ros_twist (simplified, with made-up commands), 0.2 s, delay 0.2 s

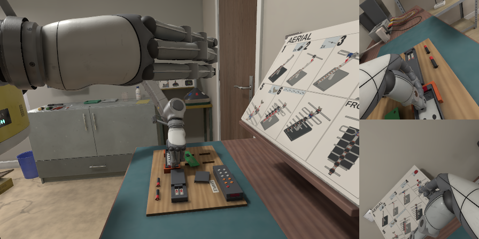R 502 -327 426, 67 73 -14, 74 -68 2, 104, tips 9 -10 133, 25 112 135, 7 113 135, -11 113 131. L 568 100 32, -10 0 -99, 7 100 0, 0, tips 19 -44 120, 20 -55 121, 7 -47 71, -11 -45 63. Base. Camera 448 -627 410, 21 95 -25, 97 -23 -6

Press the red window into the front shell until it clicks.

right_twist: {linear: {x: 0.004, y: 0.001, z: -0.001}, angular: {x: 0.00, y: 0.00, z: 0.00}}
right_gripper: {position: 0.104}
right_thumb: {thumb_x: 0.000, thumb_y: 0.000, thumb_z: 0.000}
right_index: {index_x: 0.000, index_y: 0.000, index_z: 0.000}
right_middle: {middle_x: 0.000, middle_y: 0.000, middle_z: 0.000}
right_ring: {ring_x: 0.000, ring_y: 0.000, ring_z: 0.000}
left_twist: {linear: {x: -0.001, y: -0.002, z: 0.041}, angular: {x: 0.00, y: 0.00, z: 0.00}}
left_gripper: {position: 0.000}
left_thumb: {thumb_x: 0.000, thumb_y: 0.000, thumb_z: 0.000}
left_index: {index_x: 0.000, index_y: 0.000, index_z: 0.000}
left_middle: {middle_x: 0.000, middle_y: 0.000, middle_z: 0.000}
left_ring: {ring_x: 0.000, ring_y: 0.000, ring_z: 0.000}
cmd_vel: {linear: {x: 0.000, y: 0.000}, angular: {z: 0.00}}
